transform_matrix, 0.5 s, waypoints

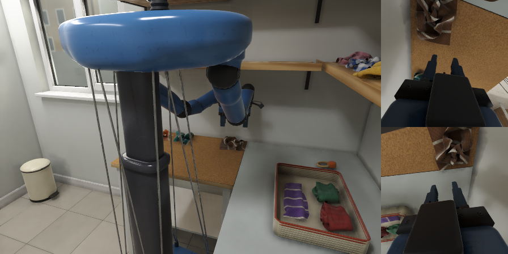R 686 -155 968, 10 3 -99, 96 24 11, 38. L 644 -21 968, 11 3 -99, -96 -24 -11, 37. Base. Camera -690 -493 1460, 83 44 -35, 46 -89 -2
right matrix: -0.244 0.964 0.101 0.686 0.970 0.242 0.031 -0.155 0.006 0.106 -0.994 0.968; gripper: 0.038
left matrix: 0.241 -0.965 0.107 0.644 -0.971 -0.239 0.031 -0.021 -0.005 -0.111 -0.994 0.968; gripper: 0.037
base: 0.000 0.000 0.000

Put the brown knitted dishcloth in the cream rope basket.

right matrix: -0.400 0.915 0.053 0.688 0.917 0.400 0.016 -0.149 -0.007 0.055 -0.998 0.825
left matrix: 0.295 -0.954 0.047 0.649 -0.956 -0.295 0.014 -0.013 0.000 -0.049 -0.999 0.824
